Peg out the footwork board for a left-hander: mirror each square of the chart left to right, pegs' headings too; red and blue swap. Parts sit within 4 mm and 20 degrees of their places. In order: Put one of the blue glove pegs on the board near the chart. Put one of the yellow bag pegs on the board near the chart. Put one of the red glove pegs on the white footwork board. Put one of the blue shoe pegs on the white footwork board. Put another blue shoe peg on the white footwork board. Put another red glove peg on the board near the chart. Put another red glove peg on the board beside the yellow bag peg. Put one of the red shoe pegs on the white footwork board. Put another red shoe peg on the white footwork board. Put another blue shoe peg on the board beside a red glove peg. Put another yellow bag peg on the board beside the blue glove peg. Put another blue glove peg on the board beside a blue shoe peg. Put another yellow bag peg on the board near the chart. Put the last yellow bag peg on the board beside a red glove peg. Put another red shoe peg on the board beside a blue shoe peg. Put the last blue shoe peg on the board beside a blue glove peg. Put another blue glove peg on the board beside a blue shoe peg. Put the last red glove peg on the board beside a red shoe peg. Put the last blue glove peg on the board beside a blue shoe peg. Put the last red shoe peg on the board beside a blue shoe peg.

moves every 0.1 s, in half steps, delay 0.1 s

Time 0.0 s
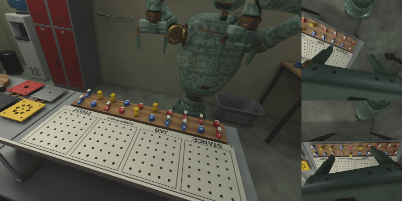C536 R502554423499600500600501496110e487484492 L585549392499600500600501496110e655500406

hold
R501494503 L501494503
R501480503e502480504 L501480503e499476509
R501464503e504460505 L501462503e498456518
R500450504e504450505 L500448504e497448520
R501446503e500456504 L500446504e496450518
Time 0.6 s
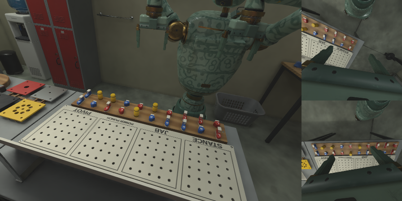C536 R502547424499600500600501496110e488477493 L585541392499600500600501496110e655492409

R500452500e501452503 L500452500e497452517
R501456498e503452502 L501456498e498454515
R500456500e502454501 L501458498e497456512
R500458500e500456500 L500460500e497458512
R500466500e498458496 L500466500e499462509
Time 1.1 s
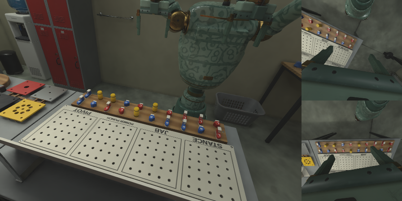C536 R502535424499600500600501496110e488467493 L585530392499600500600501496110e654482412

R501478498e494466494 L501478498e500470504
L501492498
R501500498
L500500500
hold
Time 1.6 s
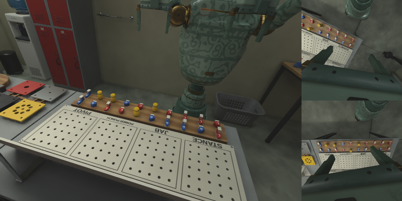C536 R502532423499600501600501496110e487460491 L585527392499600500600501496110e654476413

hold
B501499499
B503494497
B507486495
B512477491
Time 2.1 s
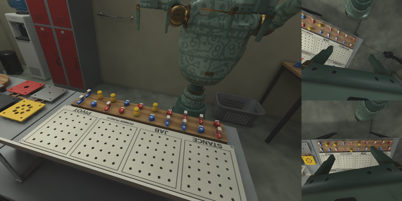C536 R500531423499600500600501495110e484460491 L582526391499600500600501495110e650476412

B516470488
B519463485
B522456482
B524452481
B526448480
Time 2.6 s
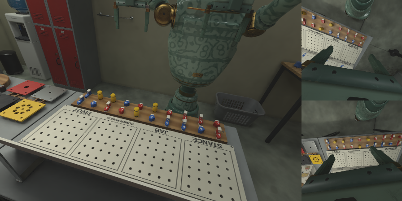C536 R473532419499600500599501489110e463460488 L553526382499600500599501489110e623476399

B528446478
B528445478
B527446478
B526448479
B525451480
